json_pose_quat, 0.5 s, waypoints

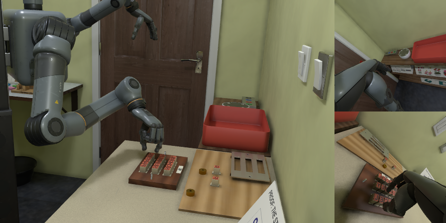R 332 -362 73, -17 -16 -97, 42 -90 8, 16, tips 17 25 124, 26 70 126, 6 44 75, -13 40 66. L 588 148 414, 0 0 -100, -100 0 0, 96, tips 17 13 122, 29 -106 123, 6 -107 125, -18 -107 121. Camera -250 -1318 506, 54 80 -26, 83 -55 5
{"right": {"position": [0.332, -0.362, 0.073], "rotation": [0.061, 0.970, 0.210, -0.101], "gripper": 0.016, "thumb": [0.017, 0.025, 0.124], "index": [0.026, 0.070, 0.126], "middle": [0.006, 0.044, 0.075], "ring": [-0.013, 0.040, 0.066]}, "left": {"position": [0.588, 0.148, 0.414], "rotation": [0.001, 0.707, -0.707, 0.000], "gripper": 0.096, "thumb": [0.017, 0.013, 0.122], "index": [0.029, -0.106, 0.123], "middle": [0.006, -0.107, 0.125], "ring": [-0.018, -0.107, 0.121]}}

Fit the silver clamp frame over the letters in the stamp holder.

{"right": {"gripper": 0.069, "thumb": [0.017, -0.013, 0.122], "index": [0.028, 0.105, 0.123], "middle": [0.006, 0.044, 0.074], "ring": [-0.013, 0.040, 0.067]}}
